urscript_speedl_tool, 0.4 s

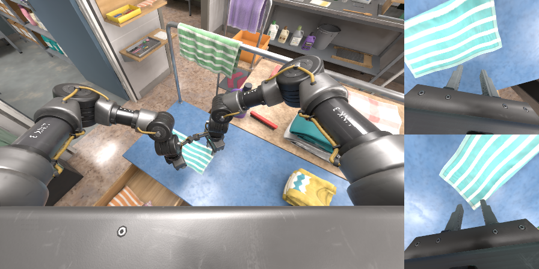R 44 688 341, -9 100 -4, -44 -1 90, 40. L -98 687 272, 12 99 8, 44 2 -90, 40. Base. Head 0 58. Camera 1624, 0 85 53, 100 0 0

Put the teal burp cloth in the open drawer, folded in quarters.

speedl(in_tool([-0.005, 0.005, 0.005, 0.01, 0.02, -0.19]), a=5) # right
rq_move(163) # right
speedl(in_tool([0.028, 0.023, 0.010, 0.04, 0.03, -0.19]), a=5) # left
rq_move(163) # left
set_base([0.000, 0.000, 0.000])
set_head([0.00, 0.00])
